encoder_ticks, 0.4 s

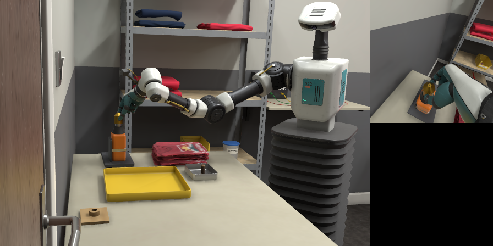R joints 56 36 57 -22 -99 108, 509 -672 199, 35 -31 -88, -66 -75 0, 18, tips 15 24 124, 15 68 125, 7 45 63, -10 43 56, -22 42 51. Torso joints 290. Base. Camera 1871 410 539, -85 -48 -20, -50 86 4
2688,2455,2700,1800,923,3277,18,15,24,124,15,68,125,7,45,63,-10,43,56,-22,42,51,290,0,0,2048

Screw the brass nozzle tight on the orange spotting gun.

2632,2495,2785,1892,943,3191,24,15,18,124,15,73,125,7,44,64,-10,44,55,-21,42,51,290,0,0,2048
